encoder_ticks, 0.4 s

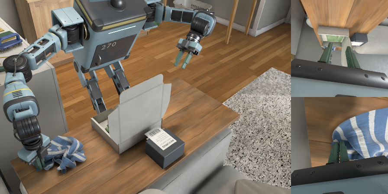R joints 107 68 -85 60 89 -80 -33, 517 -622 13, -1 -1 -100, -43 90 -1, 4. L joints 116 49 -72 110 103 -63 -32, 519 100 221, 15 -66 -73, 99 5 16, 36. Torso joints 342. Base. Camera 1263 -703 866, -61 49 -62, 61 79 3
3264,2820,1076,2734,3059,1139,1669,4,3367,2602,1226,3299,3225,1333,1689,36,342,0,0,2048

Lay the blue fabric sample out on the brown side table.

3287,2829,1087,2752,3049,1103,1677,0,3364,2611,1232,3297,3237,1326,1679,32,342,0,0,2048
